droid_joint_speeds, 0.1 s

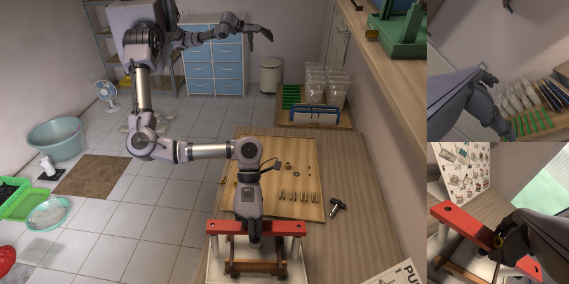R joints -1 51 92 14 -92 93, 387 -663 187, 0 0 -100, -5 -100 0, 32, tips 15 24 124, 23 70 125, 5 71 126, -12 43 56, -28 40 51. L joints -8 51 132 19 -57 39, 499 380 347, 43 0 -90, -90 0 -43, 96, tips 15 12 123, 26 -105 124, 5 -106 125, -16 -106 122, -40 -102 103. Torso joints 558. Base. Camera 347 -1158 872, -8 79 -61, 100 4 -8

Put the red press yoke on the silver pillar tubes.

[0.01, -0.04, -0.01, -0.04, 0.00, -0.01, 0.83, 0.000, 0.000, 0.000, 0.000, 0.000, 0.000, 0.000, 0.000, 0.000, 0.000, 0.000, 0.000, 0.000, 0.000, 0.000, -0.01, 0.03, 0.00, 0.00, 0.02, 0.02, 0.00, 0.000, 0.000, 0.000, 0.000, 0.000, 0.000, 0.000, 0.000, 0.000, 0.000, 0.000, 0.000, 0.000, 0.000, 0.000, 0.000, 0.000, 0.000, 0.00]
